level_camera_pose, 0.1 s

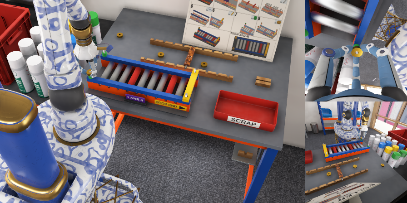R -256 977 1023, 0 100 -1, -49 -1 -87, 24, tips 0 -19 146, 19 10 147, -17 10 146. Base. Camera 1077, -1 75 66, 100 1 0
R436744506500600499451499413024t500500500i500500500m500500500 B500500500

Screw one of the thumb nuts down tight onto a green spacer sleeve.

R436744506500600499438499422008t500509496i486491493m512494494
